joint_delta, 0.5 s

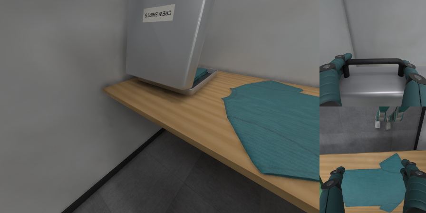R joints 86 69 -48 114 106 -107 -22, 383 -215 306, 0 0 -100, 0 100 0, 126, tips 0 -75 146, 12 74 147, -12 74 147. L joints 83 79 -54 75 -121 31 -60, 718 450 505, 99 2 -15, 1 -100 -6, 119, tips 0 75 145, 12 -56 148, -12 -66 146. Torso joints 487. Base. Head 40 33. Camera 177 57 264, 64 54 -55, 64 -77 0

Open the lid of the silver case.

R500499500500500500500500 L519459493438506497473485t500467508i500514501m500533504 B481500500 E500500
